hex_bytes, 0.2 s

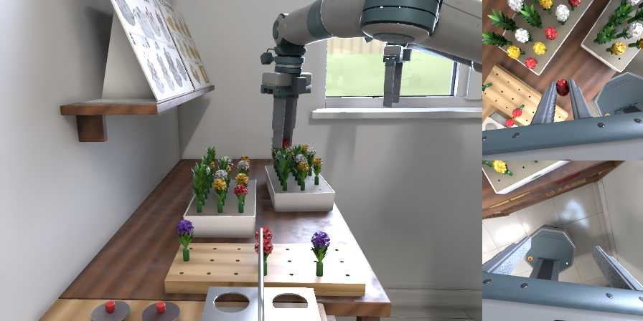R 477 100 1237, 0 100 0, 50 0 86, 128. L 99 172 929, -6 100 5, 73 1 68, 25. Base. Camera 401, 0 23 97, 100 1 0

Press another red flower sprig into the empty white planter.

80080080080080080000092CA2D7B87F08107E4D67800800800
